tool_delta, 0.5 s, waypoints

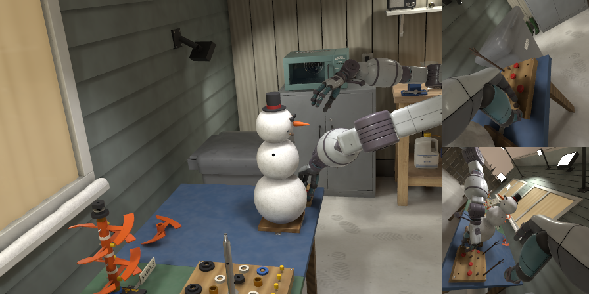R 423 558 2143, -53 83 -17, -55 -49 -67, 78, tips 21 9 153, 30 107 154, 6 107 154. L 288 890 1883, -21 98 -8, 38 0 -93, 11, tips 21 -36 153, 24 -80 155, 9 -55 93. Base. Camera 914, -3 32 95, 99 10 0

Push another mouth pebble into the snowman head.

R500500500500500500499t500500500i500499500m500499500 L500500499500499500493t500495500i500507500m500500500 B500500500
